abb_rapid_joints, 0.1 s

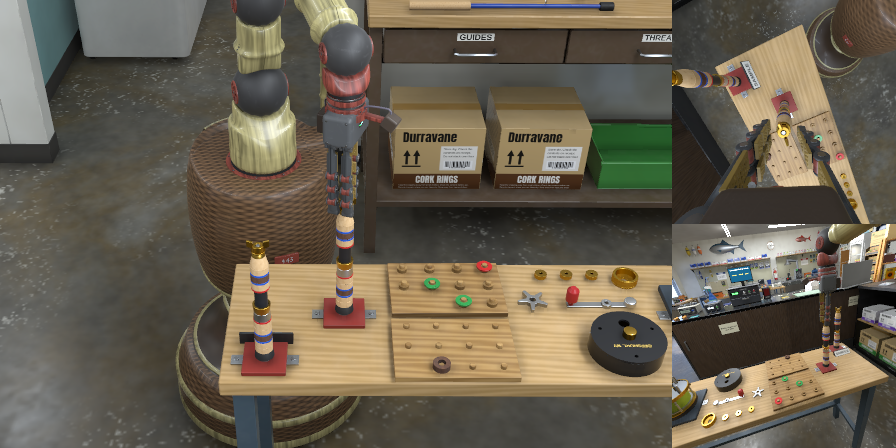R joints 1 5 19 80 0 74 130, 601 -3 278, 2 0 -100, -75 66 -1, 42. Torso joints 52. Base. Camera 1798 -462 1153, -76 28 -59, 34 94 0
MoveAbsJ [0.5,5.4,18.9,80.4,0.3,74.0,130.4], vmax, fine, tool0;
g_MoveTo 42.2;
Set_torso [52.2];
Set_base [0.0,0.0,0.0];

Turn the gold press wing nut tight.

g_MoveTo 47.7;
Set_base [0.0,0.1,0.0];
